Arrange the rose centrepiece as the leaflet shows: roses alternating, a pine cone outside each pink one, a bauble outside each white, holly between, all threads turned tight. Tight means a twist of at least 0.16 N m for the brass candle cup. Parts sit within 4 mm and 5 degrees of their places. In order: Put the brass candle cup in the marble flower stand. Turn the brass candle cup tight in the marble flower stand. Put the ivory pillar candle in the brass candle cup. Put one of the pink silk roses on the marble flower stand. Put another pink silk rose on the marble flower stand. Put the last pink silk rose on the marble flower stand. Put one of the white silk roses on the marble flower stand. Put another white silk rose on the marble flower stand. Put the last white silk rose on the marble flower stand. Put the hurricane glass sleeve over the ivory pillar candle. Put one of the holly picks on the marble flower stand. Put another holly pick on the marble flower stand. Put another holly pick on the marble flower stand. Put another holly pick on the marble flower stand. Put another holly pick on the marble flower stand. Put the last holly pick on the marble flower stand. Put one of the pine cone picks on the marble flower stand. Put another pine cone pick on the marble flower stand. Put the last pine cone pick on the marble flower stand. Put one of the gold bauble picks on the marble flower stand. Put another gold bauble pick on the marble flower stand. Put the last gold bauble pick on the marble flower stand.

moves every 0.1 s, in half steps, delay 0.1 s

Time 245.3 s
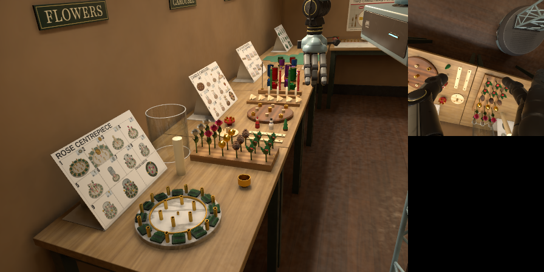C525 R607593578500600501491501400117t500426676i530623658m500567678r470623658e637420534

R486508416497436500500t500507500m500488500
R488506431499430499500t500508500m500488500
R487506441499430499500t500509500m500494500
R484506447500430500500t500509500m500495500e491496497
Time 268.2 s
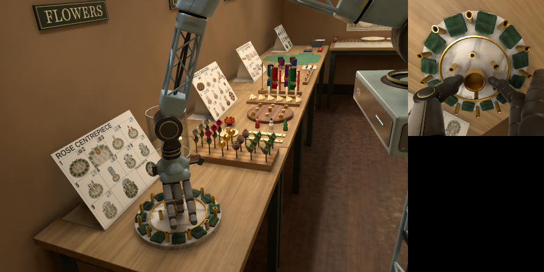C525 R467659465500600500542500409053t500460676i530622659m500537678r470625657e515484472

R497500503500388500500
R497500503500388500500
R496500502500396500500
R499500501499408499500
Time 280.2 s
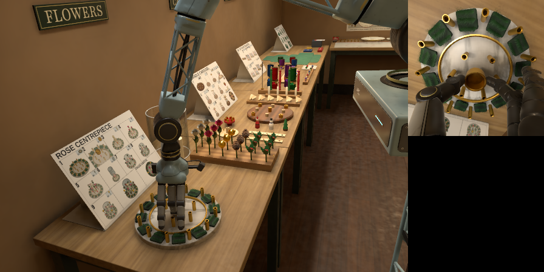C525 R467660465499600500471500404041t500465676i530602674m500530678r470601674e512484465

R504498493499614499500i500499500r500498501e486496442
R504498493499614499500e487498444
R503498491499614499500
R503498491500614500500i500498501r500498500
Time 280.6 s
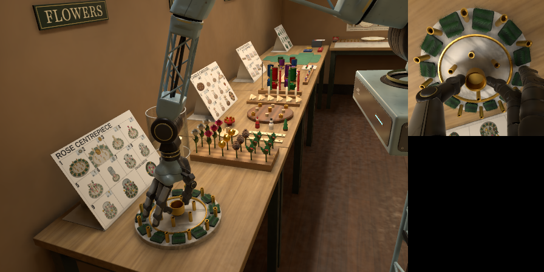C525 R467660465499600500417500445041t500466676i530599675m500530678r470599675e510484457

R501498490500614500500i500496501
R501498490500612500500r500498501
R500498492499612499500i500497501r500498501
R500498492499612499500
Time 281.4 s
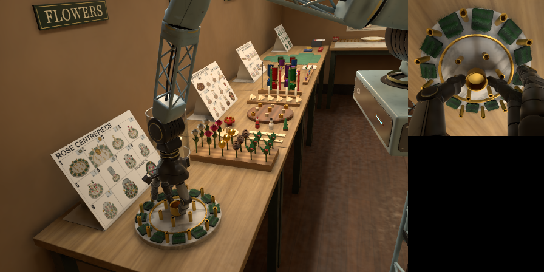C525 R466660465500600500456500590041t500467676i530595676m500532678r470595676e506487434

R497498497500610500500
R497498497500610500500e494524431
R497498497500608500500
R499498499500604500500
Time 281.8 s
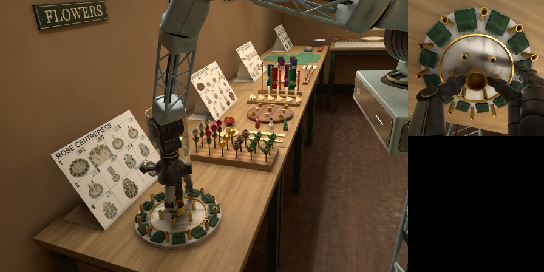C525 R466661466500600500522500598041t500467676i530595676m500532678r470595676e505490425

R500498500500602500500
R500498500499600501500
R500498500499598501500
R503498500500596500500
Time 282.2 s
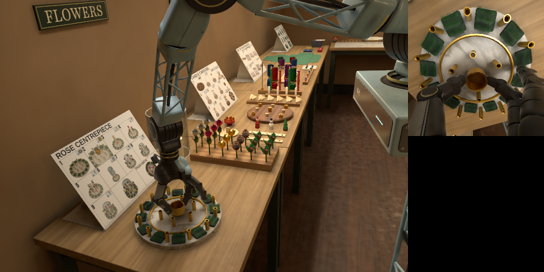C525 R466661466500600500586500551041t500467676i530595676m500532678r470595676e504496413

R503498500500594500500e501530443
R503498500501590501500
R504498498501582501500
R503498503500556500500e501514479
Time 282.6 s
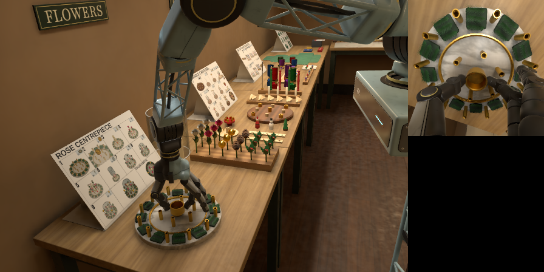C525 R466661465500600500600500497042t500466676i530595676m500532678r470595676e505500406

R505498510500528500500
R504498507500510500500
hold
hold
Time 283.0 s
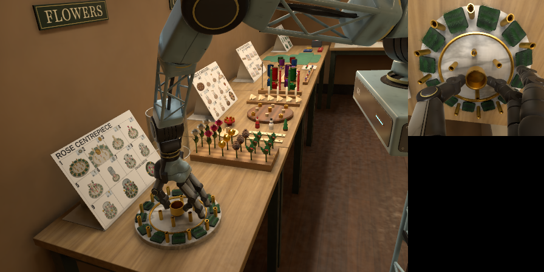C525 R466660465500600500596500471041t500466676i530595676m500531678r470595676e505502403

Rt500513496m500480494
Rt500505499m500492498
Rt500499500m500501500
hold
R504498504t500499500m500501500
R503496503
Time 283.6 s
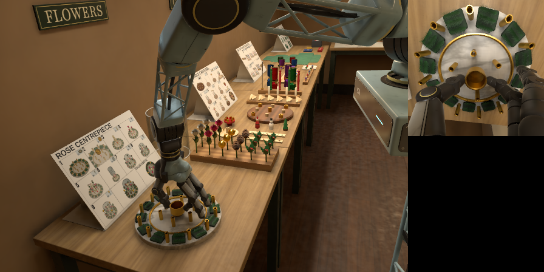C525 R467660466500600500596500471045t500464676i530595676m500533678r470595676e505502403

R501484501t500498500m500502500
R502468504t500496500i500508496m500505500r500508496
R501452517t500495500i500519490r500517491
R500446538t500497500i500520488r500520488
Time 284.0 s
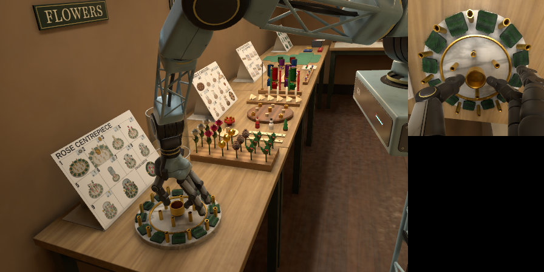C525 R467656466500600500596500471050t500462676i530599674m500535678r470598675e506498403

R498442567496498502500t500499500i500517489r500516489
R500446588490498502500i500511491r500514489e497468574
R500448602489498503500i500509492r500510492e494476588
R499452606487496502500i500506495
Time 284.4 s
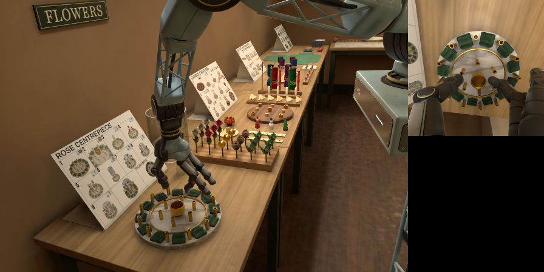C525 R467645480499600496596500472055t500460676i530619662m500538678r470619661e506491415

R497452605487496502500r500504497
R499454606486496503500i500502498
R499456606487496505500e503492599
R499458606487496505500e504500597
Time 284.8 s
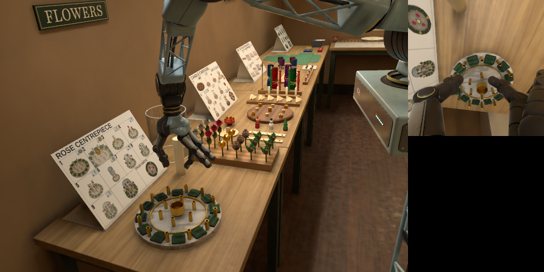C525 R466635501497599487597499475055t500460676i530624658m500538678r470625657e506488436

R499460606487496505500e507506597
R499460609489498503500
R499462609489498503500
R500466602489498503500
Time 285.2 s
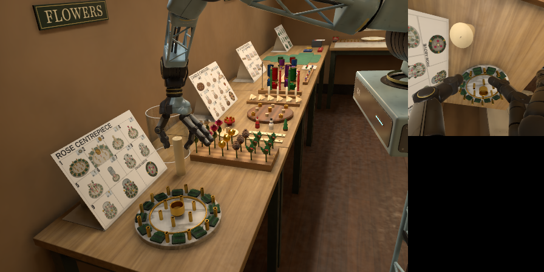C525 R465627522496598479597500477055t500460676i530624657m500538678r470625657e507490455

R500478582
R499490562496498502500
R497500535
R499504521
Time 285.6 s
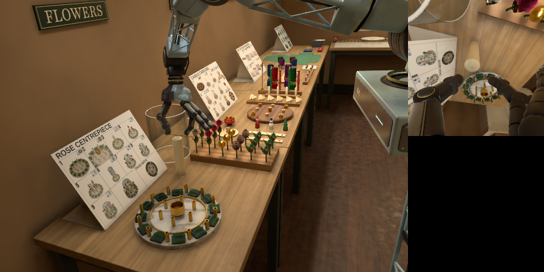C525 R465623537495597475598499478055t500460676i530624657m500538678r470625657e509493466

R500504511
R502504504
hold
hold
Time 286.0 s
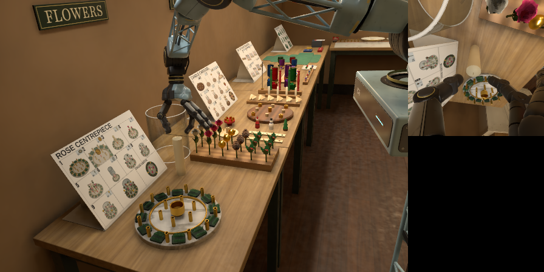C525 R465624540495597474598500479055t500460676i530624657m500538678r470625657e509495469

hold
R494508503e494514497
R490522505
R490540505
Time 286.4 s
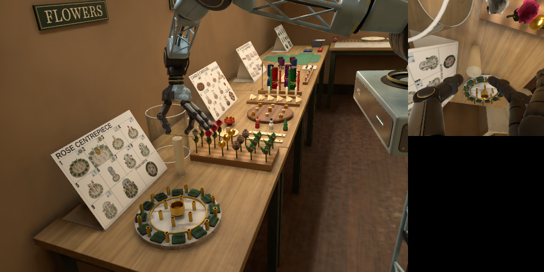C525 R465625540495597475598500479055t500460676i530624657m500538678r470625657e509496469

R494548503
R500544503
R501536501
R500520500
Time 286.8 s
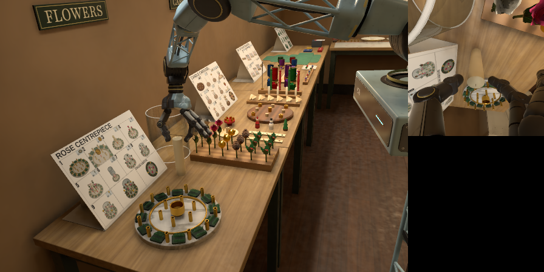C525 R464635541495597474598499479055t500460676i530624657m500538678r470625657e508503472

R500510500
hold
R500502500
hold
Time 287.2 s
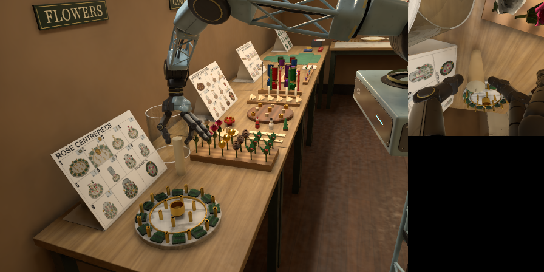C525 R464636541495597475598500479055t500460676i530624657m500538678r470625657e508504472

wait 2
R503498500t500504500m500496500
Rt500505500m500495500
Rt500505500m500495500
R500502500t500505500m500494500
Rt500505500m500494500
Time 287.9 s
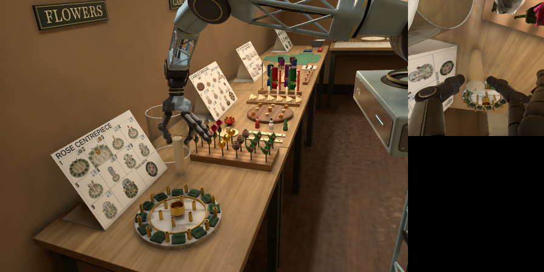C525 R464636541495597475598500479046t500464676i530624657m500533678r470625657e508504472

Rt500505500m500494500
Rt500505500m500494500
Rt500505500m500494500
Rt500502499m500497499
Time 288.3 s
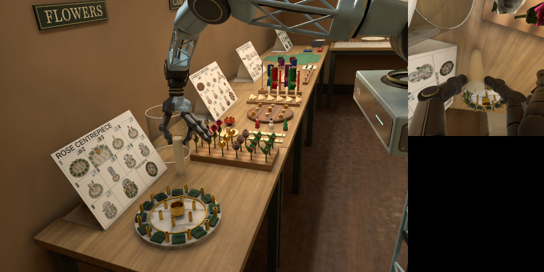C525 R464636541495597475598500479035t500469676i530624657m500527679r470625657e508504472

Rt500505498i500498502m500492497r500497502
Rt500508497i500495505m500486495r500493506
Rt500510497i500493506m500484495r500493506
Ri500492506r500492506
R500496500i500492506r500492506
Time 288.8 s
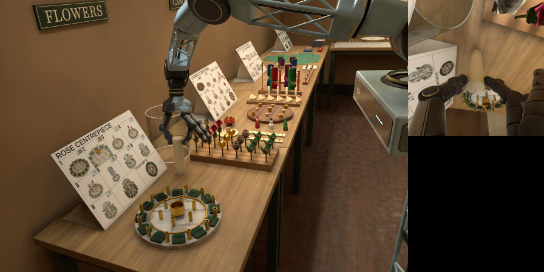C525 R464637541495597475598500479033t500470676i530618662m500526678r470618663e508504472

R500486500i500492506r500492506
R500474500i500492505r500492505
R501456490i500492505r500492505
R502442474i500492505r500492505e502456466
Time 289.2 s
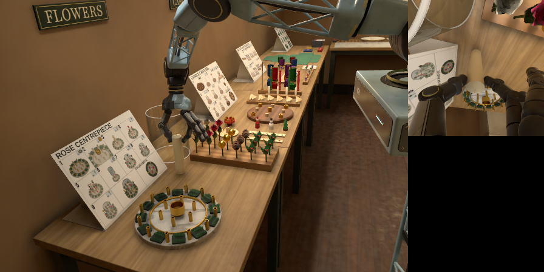C525 R464632540495597475598500479033t500470676i530608669m500526678r470607670e508501471

R501436443500496500500i500492505r500492505
R503444415500490500500i500492505r500492504
R504454397500486500500i500492504r500495502
R504464391499486499500
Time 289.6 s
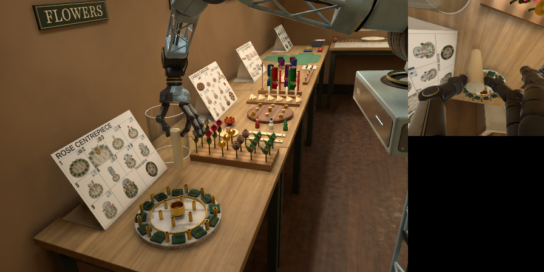C525 R464622528495597475598501483033t500470676i530600674m500526678r470599675e508491462

R504472388500484497500r500496501e503454415
R504478385500484497500i500497501e505460414
R502482384499484499500e509460418
R504484385499484499500e513460425
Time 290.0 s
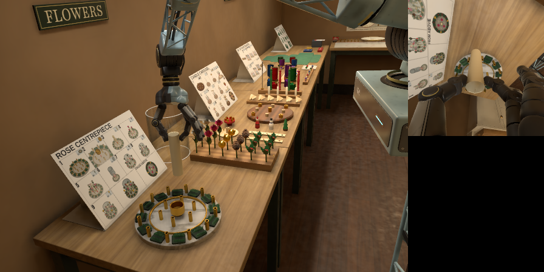C525 R465616503498597474600500494033t500470676i530595676m500526678r470594676e510478441

R505486387499484499500e516464425
R504488385499484499500e518466426
R504492388499488499500e518472429
R503496395500490500500
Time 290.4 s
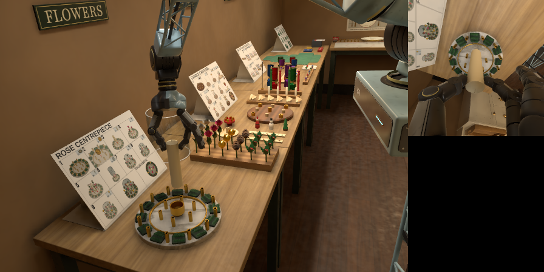C525 R466614480501597474600500504033t500470676i530594676m500526678r470594676e514471426

R505508416
R502512439500496500500
R502516469499498499500
R501516487
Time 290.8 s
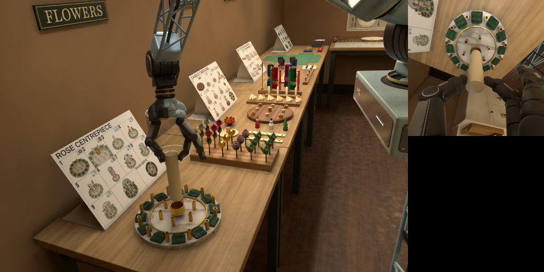C525 R467617467502597475600500508033t500470676i530594676m500526678r470594676e516469418

R501512499
R500506500
hold
hold
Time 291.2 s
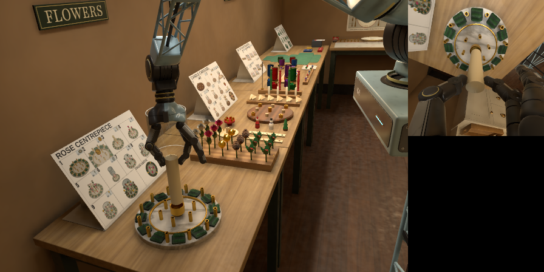C525 R467618466502597474600500508033t500470676i530594676m500526678r470594676e515470418

hold
R500504500
R500508500
R499512501
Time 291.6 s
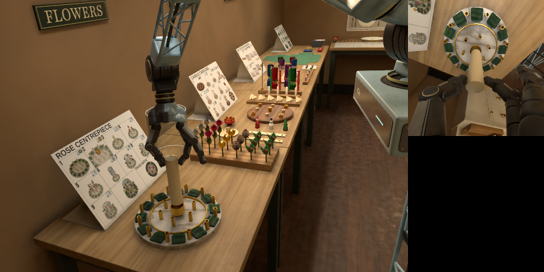C525 R467619466502597474600500508033t500470676i530594676m500526678r470594676e515470419

R499512501
R500516500
R500518500
R500520500501500501500
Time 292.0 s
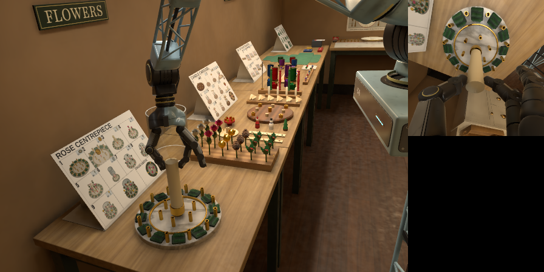C525 R467623466502597474600500508033t500470676i530594676m500526678r470594676e513473419

R500520500
R500520500
R500518500
R500512500
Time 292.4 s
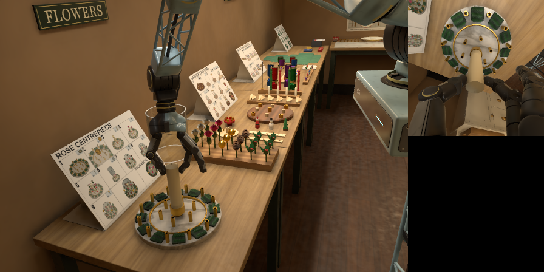C525 R467627466502597475600500508033t500470676i530594676m500526678r470594676e512475420

R501508501e496508499
Re497506497
hold
hold
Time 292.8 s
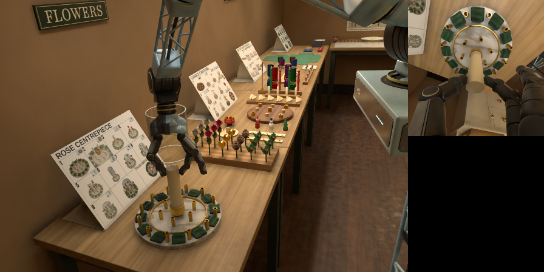C525 R467628467502597475600500508033t500470675i530594676m500526678r470594676e512476420

Rt500505499m500492498
Rt500499500m500499500
Rm500501500
Rt500499500
R501500499t500499500m500501500
R500496500t500499500i500502499m500501500r500502499
